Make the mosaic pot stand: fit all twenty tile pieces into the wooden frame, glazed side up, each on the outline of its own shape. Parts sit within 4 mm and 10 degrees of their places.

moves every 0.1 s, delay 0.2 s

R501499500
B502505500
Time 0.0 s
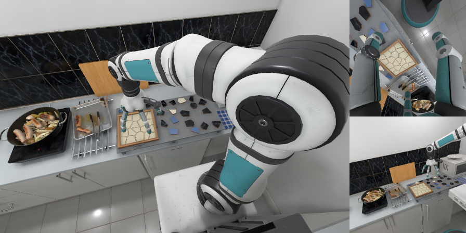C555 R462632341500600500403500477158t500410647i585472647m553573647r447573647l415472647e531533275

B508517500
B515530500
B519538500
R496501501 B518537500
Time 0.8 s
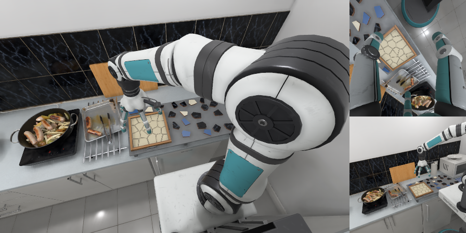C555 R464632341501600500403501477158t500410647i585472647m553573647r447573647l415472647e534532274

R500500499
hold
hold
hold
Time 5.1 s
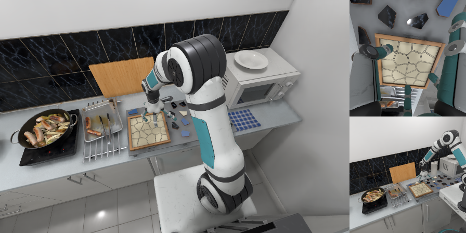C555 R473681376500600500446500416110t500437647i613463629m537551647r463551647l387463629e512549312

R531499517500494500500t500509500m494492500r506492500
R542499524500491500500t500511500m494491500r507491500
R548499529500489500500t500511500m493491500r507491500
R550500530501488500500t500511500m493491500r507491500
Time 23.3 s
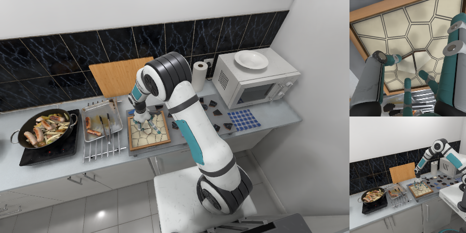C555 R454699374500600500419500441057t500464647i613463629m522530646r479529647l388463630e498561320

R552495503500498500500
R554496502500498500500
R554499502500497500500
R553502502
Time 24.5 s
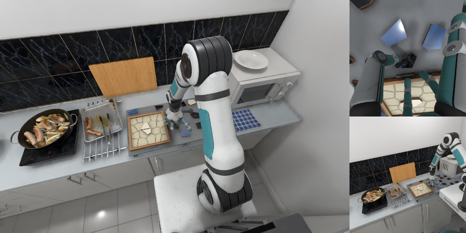C555 R501702377500600500423500436057t500464647i613463629m522530646r478529647l387463629e519554323

R500504499t500502500m499499500r502498500
R500510499t500506500m497496500r504495500
R500512500t500509500m495494500r506493500
R501511500t500510500m494492500r506491500
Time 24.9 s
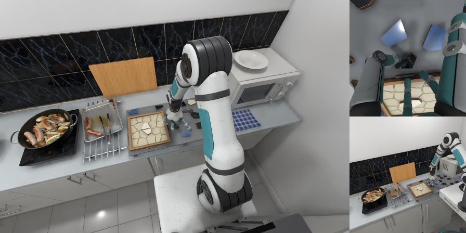C555 R500703377500600499424500435055t500465647i613463629m522529646r479528647l387463629e519556325

R501508499t500510500m493491500r507491499
R501504499t500511500m493490500r507490499
Rt500506500m493490500r504495500
Rt500506500m497496500r500499500
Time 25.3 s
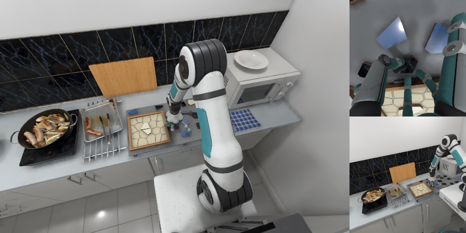C555 R500708377500600499424500435031t500477647i613463629m515520647r487518647l387463629e518558327

Rt500504498m498497498r502497498
Rt500507497i498501501m497495497r504494497l502501502
Rt500509496i495502505m495493496r505493497l506502505
Rt500509496i494502505l507502506
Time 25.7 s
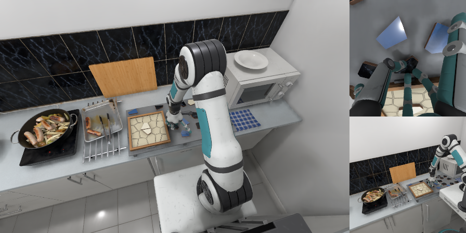C555 R500707377500600500424500435022t500483647i612464630m512516647r489516647l387463629e518558327

Ri494502505r505493496l506502505
R502498499i492503506l506502505
R502495499i496501503l506502505
R501489499l506502504
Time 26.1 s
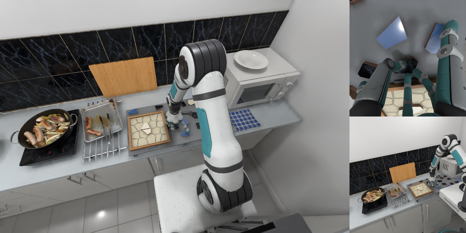C555 R500707377500600500424500435022t500483647i601467639m512516647r489515647l395466636e518558327

R500483499
R494481497500499500500
R485482493500498500500i501500499l505502503
R469486488500497500500
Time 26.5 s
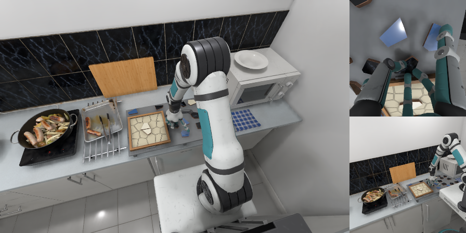C555 R499701376500600500424500435022t500483647i599468641m512516647r489515647l401468640e518554323

R455490483500496500500l505502503
R447494480500495500500
R445496480500494501500
R445497480500494501500l502501501
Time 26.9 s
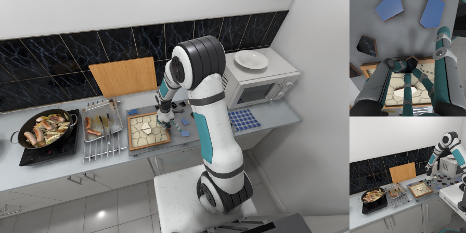C555 R481697370501600500428500431022t500483647i595469643m512516647r489515647l406470643e511552317

R447499480500495501500
R452503482500495501500
R459506484500496501500l502500501
R471507489499497500500
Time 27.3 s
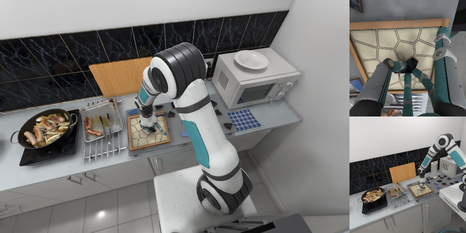C555 R459697362500600500434500425022t500483647i595469643m512516647r489515647l408471644e500555313

R483506493
R493504497500499501500
hold
hold
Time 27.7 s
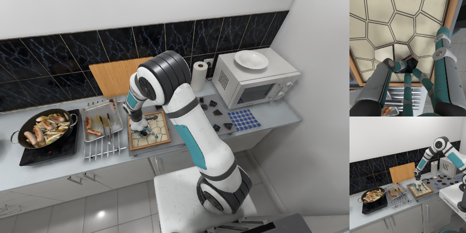C555 R449700359501600500436500423022t500483647i595469643m512516647r489515647l410470645e495558313

hold
R501499499
R501501499
R501503499
R501504499
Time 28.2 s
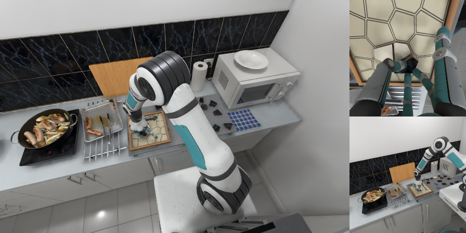C555 R449701359500600500436500423022t500483647i595469643m512516647r489515647l410470645e494559313

R501505499
R501505499
R501503499
R502501499
